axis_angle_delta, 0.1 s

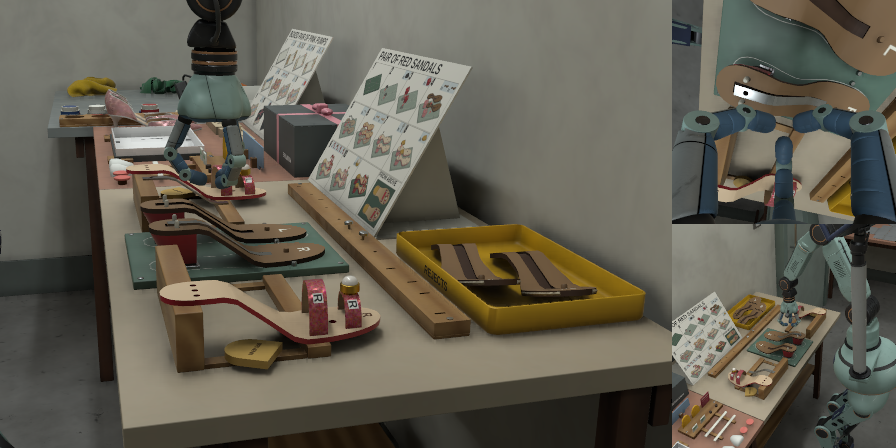R 358 -52 120, -2 0 -100, 99 -17 -2, 20, tips 0 -18 132, 15 9 132, -16 9 133. Base. Camera 192 -1171 377, 28 92 -27, 96 -28 1

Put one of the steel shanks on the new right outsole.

position: 0.3 0.0 0.2; rotation: -0.13 -0.75 -0.64 1.4; gripper: 2.0; thumb: 0.0 0.1 0.0; index: 0.0 0.0 0.0; middle: 0.0 0.0 0.0
base: 0.0 0.0 0.0
